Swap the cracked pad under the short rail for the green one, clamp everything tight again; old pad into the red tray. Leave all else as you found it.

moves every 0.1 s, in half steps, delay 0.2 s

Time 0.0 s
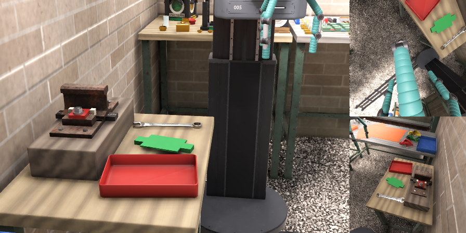C522 R560557490500600499401500514128e562453541

hold
B500495500
B500482500
B500467500
B500455500
B500451500
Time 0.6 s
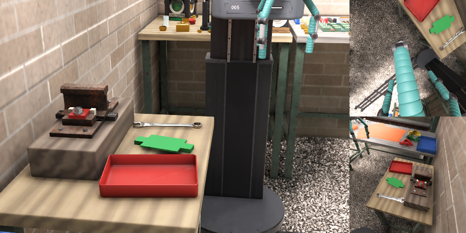C522 R557557491500600500401500514128e559453542

B500457500
B500470500
hold
hold
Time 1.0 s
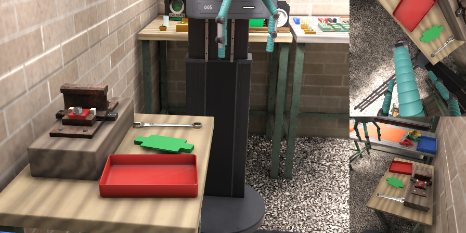C522 R535557494501600499401501514128e540453544

hold
hold
hold
hold
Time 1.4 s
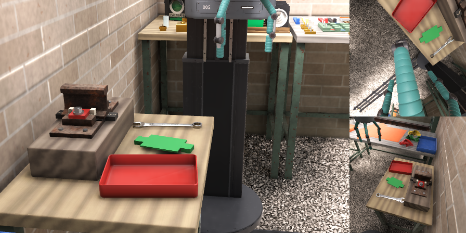C522 R536557494500600499401500514128e537453545

hold
hold
R500508500e500508500
R498524500e500524500
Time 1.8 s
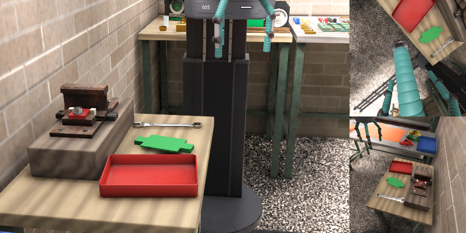C522 R535557494500600499401500514128e537453545

R498538500e500538500
R500548500e500544498
R502548500e500542498
R500542500e500540500
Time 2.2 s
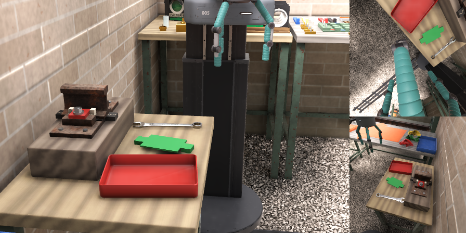C522 R535565494500600499401500514128e537460545

R500526500e499534504
hold
R500500500
hold
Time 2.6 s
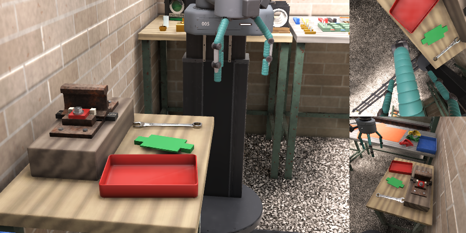C522 R535571494500600500401500514128e537467545

hold
hold
R484500502500516500460
R465498503500534500460
R447498505500550500460
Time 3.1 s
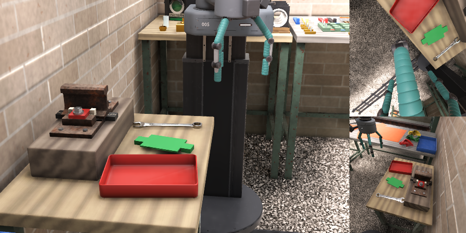C522 R535571494500600499401500514128e537467545

R434498507500562500460
R420498509500578500460
R408496510500588500460
R398496510502596500460
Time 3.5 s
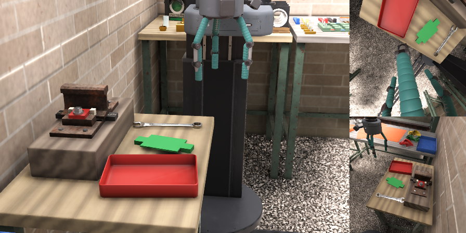C522 R524571495500600499412500548105e531467545

R392496509502602502460
R392498509500602502460
R393498512500602502465
R393498512500602502500
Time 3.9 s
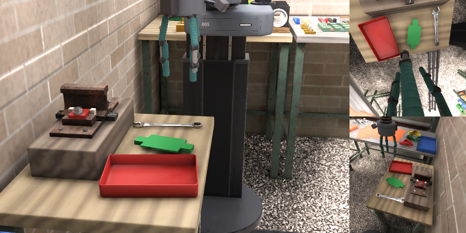C522 R499570497500600500476500597064e517469546

R394496510500602502500
R394498510500602502500
R391500511500604502500
R393502512500602502500
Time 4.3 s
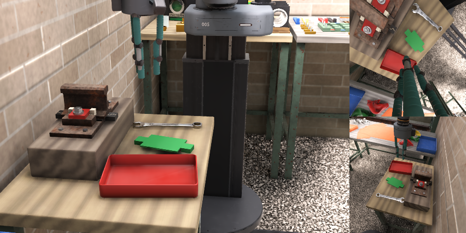C522 R478569499501600500543500590034e506473546

R396504510500600502500
R404510507500594502500
R412516508500586502500
R426520506500574502500
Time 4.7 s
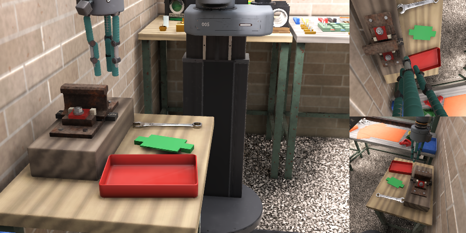C522 R452570502501600500597499525034e487483545

R441518506500560502500
R457514502500544502500
R469510502498528502500
R486506500498514502500
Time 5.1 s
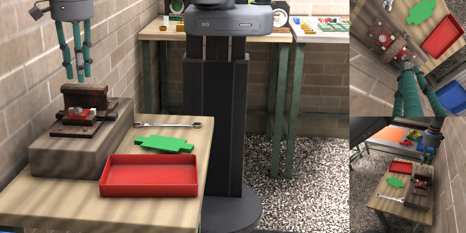C522 R437573504501600501596500473034e477492544

hold
hold
R500500500
hold
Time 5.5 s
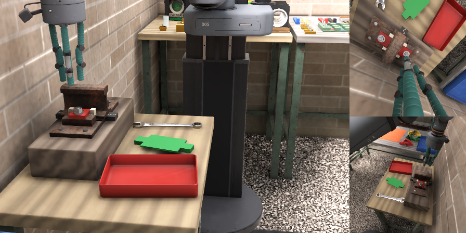C522 R434575504500600500593500464034e476493545

hold
hold
R504510503502514500500
R507524505502526500500
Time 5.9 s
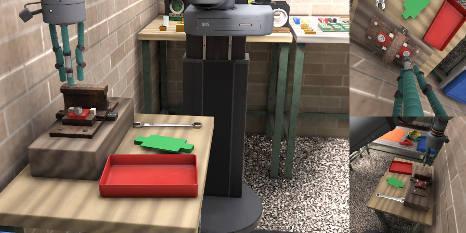C522 R434575504500600500593500464034e476493545

R509538505500530500500
R508546503500528500500
R504552503500516500500
R502554502
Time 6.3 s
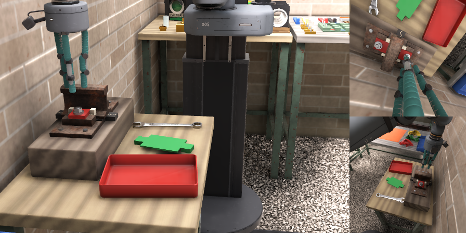C522 R436581505500600500585500448034e477495544

R500542500
R500532500500500502500
R500524498
R502518498500500500477
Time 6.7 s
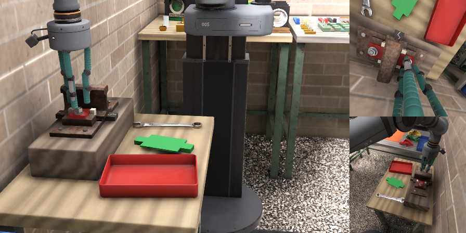C522 R436591505500600500583500444034e477500543

R498510500
hold
hold
hold
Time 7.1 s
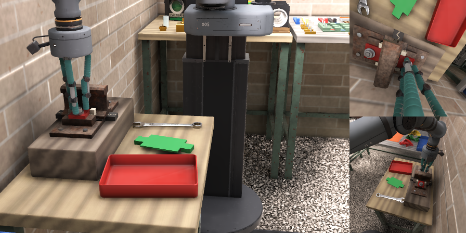C522 R436594505500600501583500444021e477503542

hold
R500498500500492500492
R500498500500454500500
R500498500500410500500
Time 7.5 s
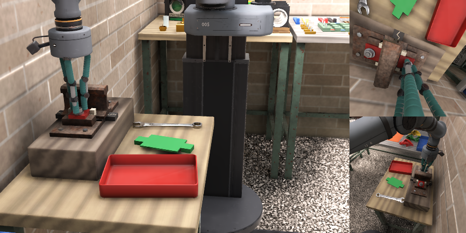C522 R436594505500600501583500444017e477503542

R500498500500390498500
R500498500500386498500
R500498500498386498500
R500498500498390498500
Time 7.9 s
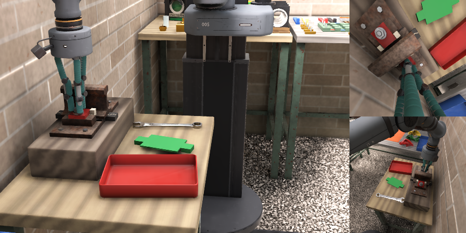C522 R436594505500600501600500508017e476501543

R500498500500388498500
R500498500500386498500
R500498500500386498500
R500498500500388498500
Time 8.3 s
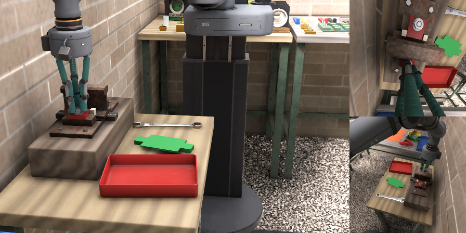C522 R436594505500600501551499586017e474497543

R500498500498388498500
R500498500498386498500
R500498500500388498500
R500498500500388498500
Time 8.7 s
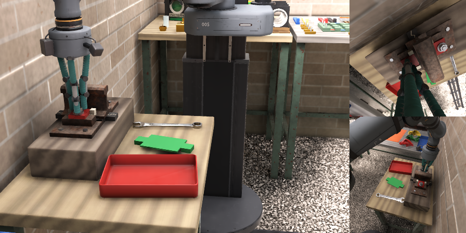C522 R436594505500600500479500598017e472495544

R500498500500386498500
R500498500500386500500
R500498500500388500500
R500498500500388498500
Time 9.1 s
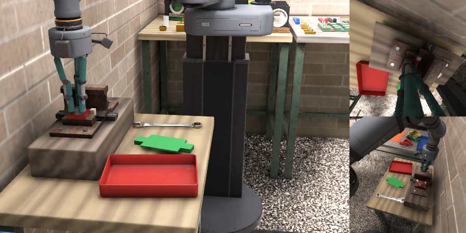C522 R436594505500600500412500548017e470494544

R498498500500390498500
R498498500500388498500
R500498500500388500500
R500498500500386500500
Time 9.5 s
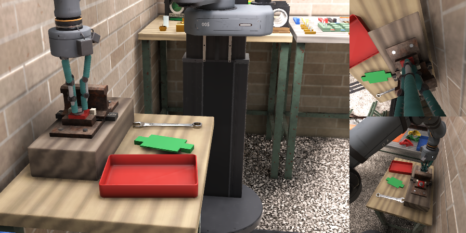C522 R436594505500600500410500456017e468493546

R498498500500386498500
R498498500500396498500
R498498500500436500500
hold
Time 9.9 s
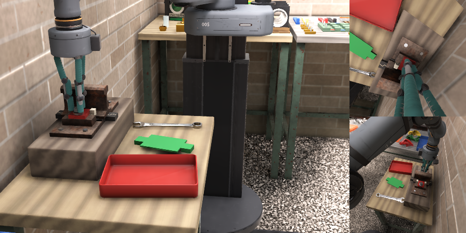C522 R436594505500600501464501407017e467494546

R498498500500496500500
hold
hold
R500500500500550502511
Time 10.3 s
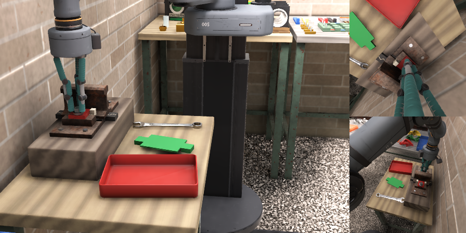C522 R436594505500600501483501401017e467494547

R500498500500598502500
R500500500500614500500
R500502500500614500500
R502502500500614502500
